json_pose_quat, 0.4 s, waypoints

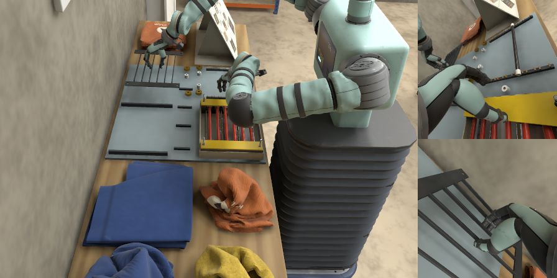R 634 -326 91, 0 0 -100, 100 -1 0, 25, tips 13 20 104, 20 58 105, 5 58 105. L 355 -168 75, -3 -2 -100, -56 83 0, 66, tips 13 1 104, 20 -76 105, 6 -80 105. Base. Camera 480 1065 927, -4 -75 -66, -100 1 5
{"right": {"position": [0.634, -0.326, 0.091], "rotation": [0.002, 0.711, 0.704, 0.001], "gripper": 0.025, "thumb": [0.013, 0.020, 0.104], "index": [0.020, 0.058, 0.105], "middle": [0.005, 0.058, 0.105]}, "left": {"position": [0.355, -0.168, 0.075], "rotation": [0.018, 0.292, -0.956, 0.005], "gripper": 0.066, "thumb": [0.013, 0.001, 0.104], "index": [0.020, -0.076, 0.105], "middle": [0.006, -0.080, 0.105]}, "base": [0.000, 0.000, 0.000]}

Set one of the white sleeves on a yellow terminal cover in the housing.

{"right": {"position": [0.634, -0.326, 0.092], "rotation": [0.003, 0.711, 0.703, 0.000], "gripper": 0.010, "thumb": [0.015, 0.047, 0.094], "index": [0.018, 0.043, 0.100], "middle": [0.005, 0.046, 0.101]}, "left": {"position": [0.356, -0.176, 0.077], "rotation": [0.011, 0.421, -0.907, 0.003], "gripper": 0.030, "thumb": [0.013, -0.019, 0.104], "index": [0.020, -0.058, 0.105], "middle": [0.005, -0.061, 0.105]}}
